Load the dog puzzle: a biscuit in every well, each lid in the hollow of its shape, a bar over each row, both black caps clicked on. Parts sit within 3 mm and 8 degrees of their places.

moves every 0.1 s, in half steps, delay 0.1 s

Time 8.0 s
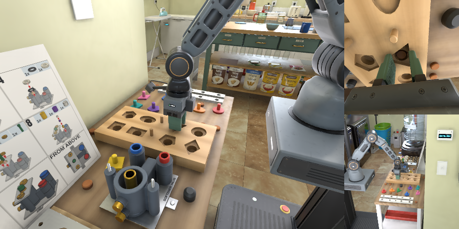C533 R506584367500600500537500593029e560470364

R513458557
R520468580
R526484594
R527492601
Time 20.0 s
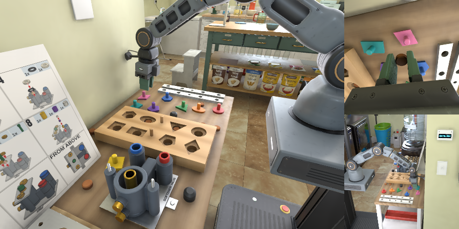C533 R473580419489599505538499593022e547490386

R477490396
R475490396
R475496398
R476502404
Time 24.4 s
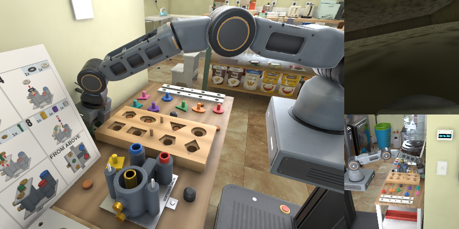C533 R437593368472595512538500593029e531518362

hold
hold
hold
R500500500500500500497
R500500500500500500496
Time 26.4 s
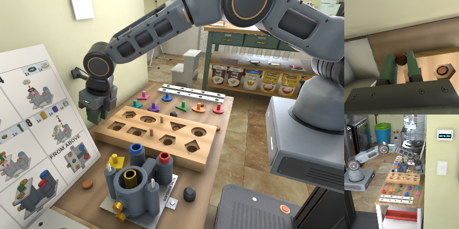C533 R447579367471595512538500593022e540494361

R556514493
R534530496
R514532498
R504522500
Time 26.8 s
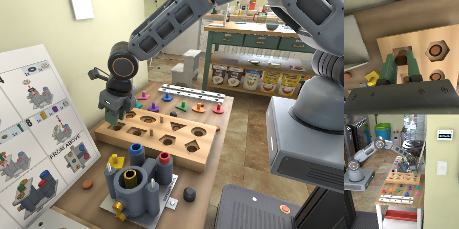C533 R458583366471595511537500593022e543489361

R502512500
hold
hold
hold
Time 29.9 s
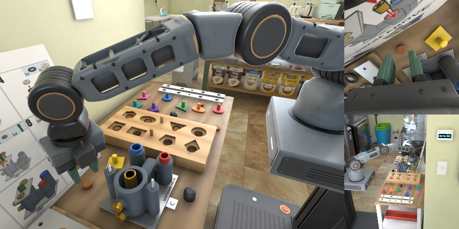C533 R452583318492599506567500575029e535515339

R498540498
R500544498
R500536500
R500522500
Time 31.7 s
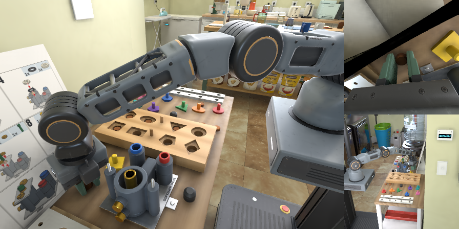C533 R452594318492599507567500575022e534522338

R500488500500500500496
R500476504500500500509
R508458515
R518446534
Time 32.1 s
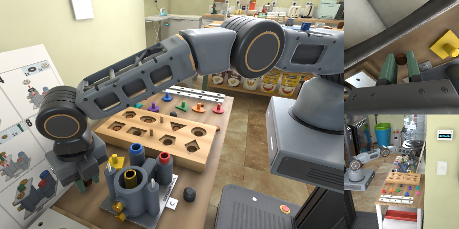C533 R453587320492599507567500575022e534517339

R531452555
R539466572
R544478581
R544482581
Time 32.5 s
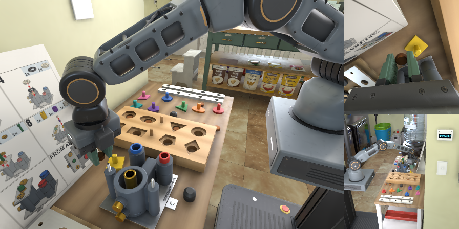C533 R462581335492599507567500575022e540497346

R546484581
R544486581
R544492579
R542502575
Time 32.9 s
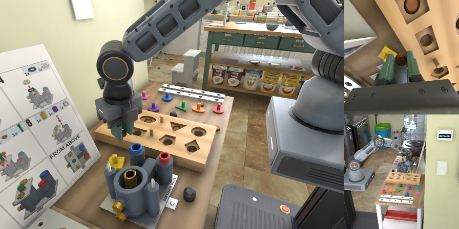C533 R470578351492599507567500575022e546485355

R531520555
R518536532
R508536513500500500500
R501522506
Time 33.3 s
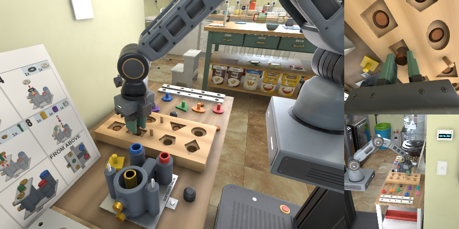C533 R475585359492599507567500575022e546485359

R500510502
hold
hold
hold
R500500500500500500510
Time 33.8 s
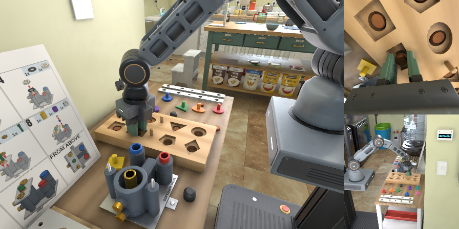C533 R475586359492599507567500575022e546485359

R500500500500500500507
hold
hold
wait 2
R500492500500502500500
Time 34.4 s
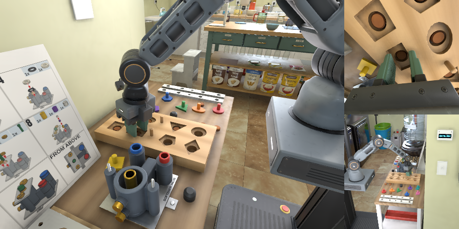C533 R475586359492599507567500574029e546485359

R500480500500504500500
R511466511498510500500
R530454529498518500500
R549456550496524499500
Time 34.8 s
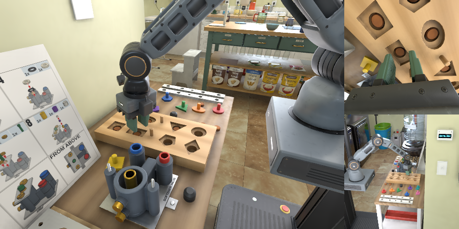C533 R478579362492599507572501569029e550480360

R562474565496528499500
R571488572496530499500
R574494574498530498500
R576498575498530498500
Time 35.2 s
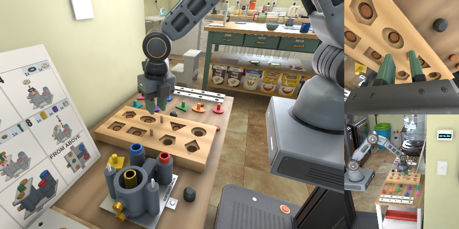C533 R495575379494600505587502549029e559471367

R574498575498528498500
R576498575498530498500
R576498575496530499500
R576498575496530497500
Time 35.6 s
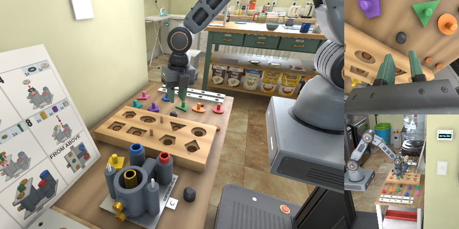C533 R509575393496600504595503532029e568466374

R574498575498530496500
R574500574498530496500
R574504574498528496500
R565514567498526496500
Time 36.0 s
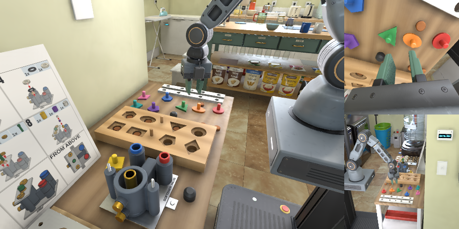C533 R527575411499600501600501507029e575464380

R551532550498524498500
R530538531500516498500
R512532513500508498500
R502520502500504498500
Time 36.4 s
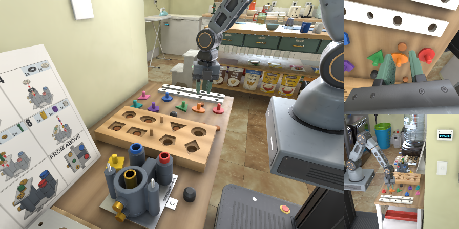C533 R532582417500600500600500497029e575466386

R500510500
R500502500
hold
hold
R500514500
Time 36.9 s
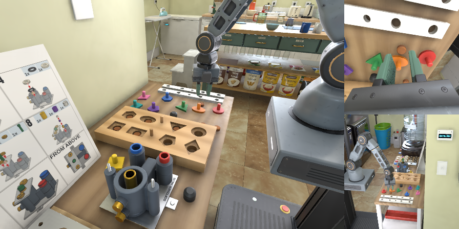C533 R532583416500600500600500496029e574467386

R498530500
R498544502
R498546502
R500536500
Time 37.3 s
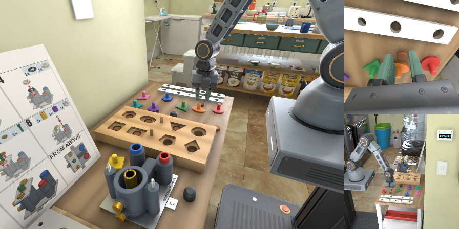C533 R532591417501600500600499496029e569471390

R500522500
R500510500
hold
hold
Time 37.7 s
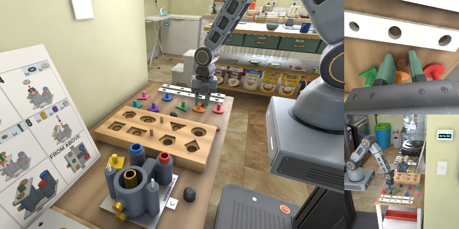C533 R532594417500600500600500496029e567473391

R500498500500500500497
hold
R500500500
R500500500500500500496
hold
R500500500500500500497
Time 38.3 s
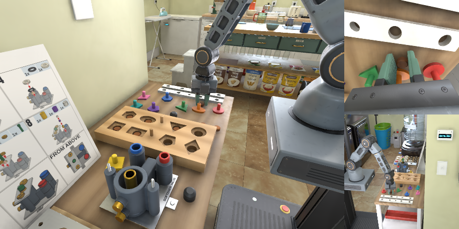C533 R532594417500600500600500496022e567473391

hold
hold
R500498500500500500497
R500488500
R500474496500500500496
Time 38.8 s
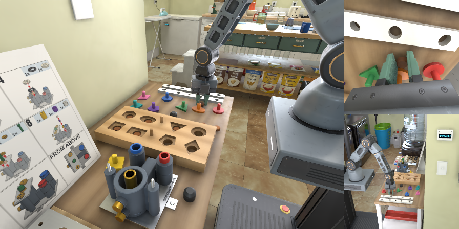C533 R532593417500600500600500496022e568472391

R496454482500500500509
R491440463
R484450435
R479468414
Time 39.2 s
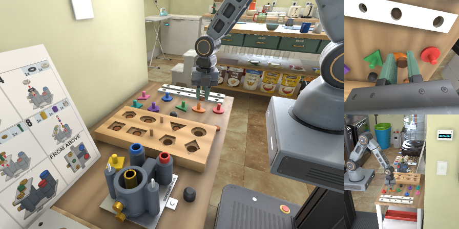C533 R530583409500600501600500496022e573466382

R476482404
R476490402
R478494400
R475494398
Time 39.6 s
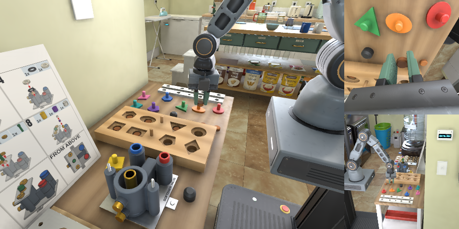C533 R525579385501600501600499496022e574463372

R477494398
R477494398
R476494400
R476496400
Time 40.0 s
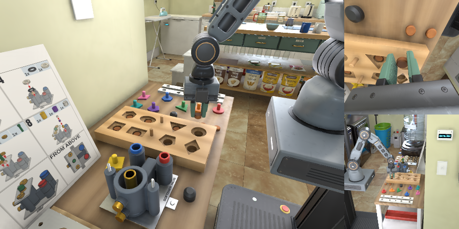C533 R520578363501600501600499497022e573463363

R476502404
R479510410
R483526432
R491540459
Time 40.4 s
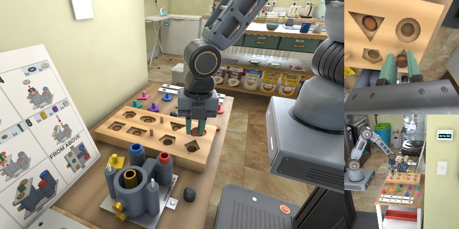C533 R516580347501600501600499497022e568465355

R494538483
R497526494
R500512500
hold
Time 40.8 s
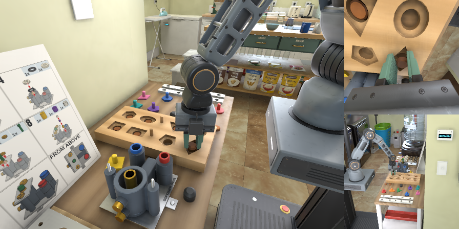C533 R515586345500600500600500497022e564468354

hold
hold
R500500500500500500510
R500500500500500500507
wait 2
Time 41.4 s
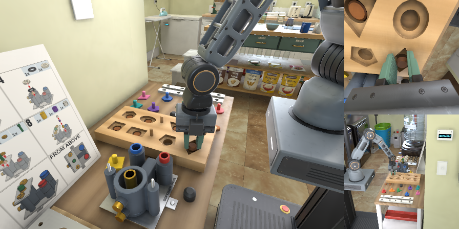C533 R515586345500600500600500496032e564468354

R500494500
R500484500
R507470509500502500500
R519458526500506500500
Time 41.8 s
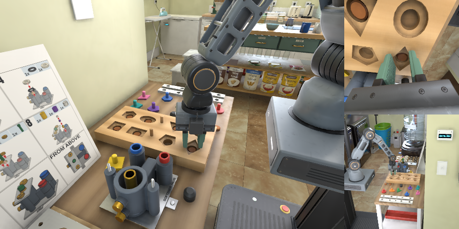C533 R516583346500600500600500496029e566466354

R535460542500508500500
R547472557500510500500
R555484566500510500500
R557490568500510500500
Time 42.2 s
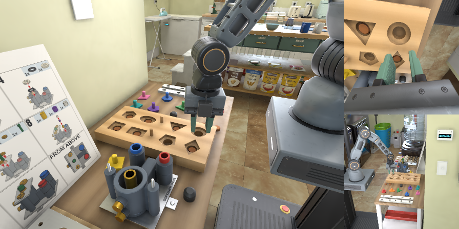C533 R525576357500600500599500489029e577460360

R557496568502510498500
R557502568502510498500
R547514557500508500500
R535528542500506500500
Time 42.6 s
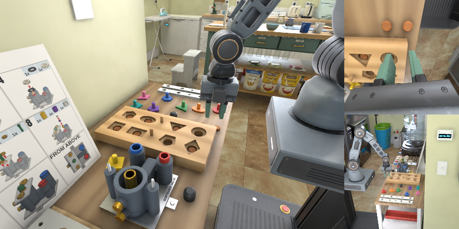C533 R537577371500600499598500482029e584458365

R521534524502504500500
R509528511502504500500
R502516504
R500508500
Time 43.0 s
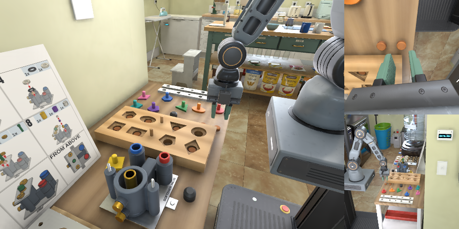C533 R540583374500600500598500479029e580460367

hold
hold
hold
R500514500
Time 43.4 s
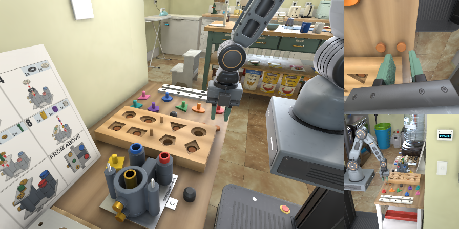C533 R540583374500600500598500479029e580460367

R500530500
R498542500
R500546500
R500538500
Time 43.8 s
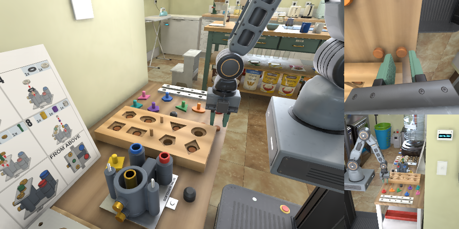C533 R540593374500600500598500479029e571464368

R500522500
R500510500
hold
hold
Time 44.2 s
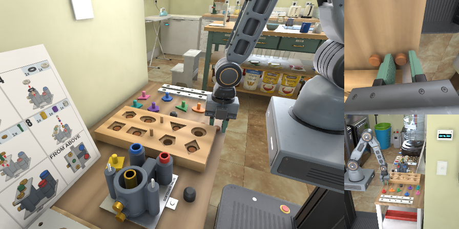C533 R540595374500600500598500479029e568466369

hold
R500498500498500500497
R500500500498500500496
R500500500500500500500
hold
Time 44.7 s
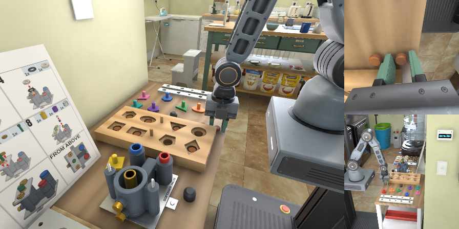C533 R540595374500600500598500479027e568466369

hold
R500500500500500500497
hold
R500500500500500500497
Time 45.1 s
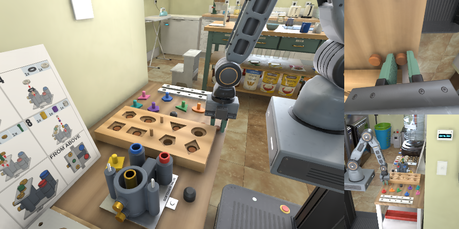C533 R540595374500600500598500479022e568466369

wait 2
R500494500500500500496
R500482500500500500509
R498464498
R493442495
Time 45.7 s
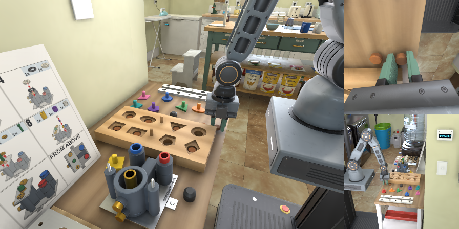C533 R540592374500600500598500479022e572463368

R478436483
R455448465
R438468451
R431490446500500498500
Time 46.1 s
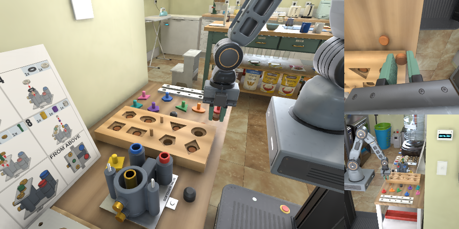C533 R531579367500600500598500479022e578460364

R442512453
R462534468500500500500
R482538484
R493530495
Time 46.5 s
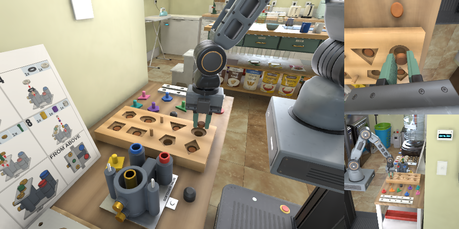C533 R522584360501600501598499479022e568465361

R498516500
R500508502
hold
hold
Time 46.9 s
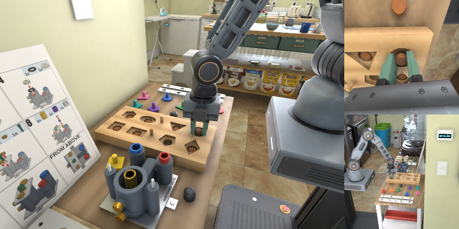C533 R522587360501600500598499479022e567466361

hold
R500498500500500500510
R500498500500500500507
hold
hold
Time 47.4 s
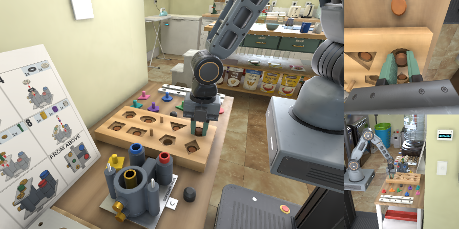C533 R522587360501600500598499479029e567466361

hold
hold
R500496500
R500484502500502500500
R505470511500506500500
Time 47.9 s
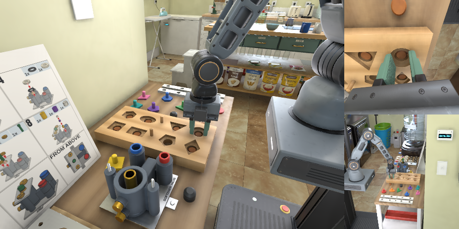C533 R522586360501600500598499479029e568465361

R512458531500510500500
R517460552500512500500
R523474570500514500500
R525496569500516500500
